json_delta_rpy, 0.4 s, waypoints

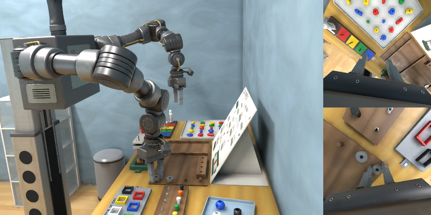R 468 -216 14, 0 1 -100, -64 -76 0, 27. L 493 278 182, 0 0 -100, 49 -87 0, 54. Base. Camera 687 -1191 502, -18 96 -23, 98 17 -6

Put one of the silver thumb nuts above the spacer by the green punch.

{"right": {"position": {"x": -0.5, "y": 3.1, "z": 11.8}, "rotation": {"roll": 0.0, "pitch": 0.0, "yaw": 0.5}, "grip": 0.00}, "left": {"position": {"x": 0.0, "y": 0.2, "z": 0.0}}}
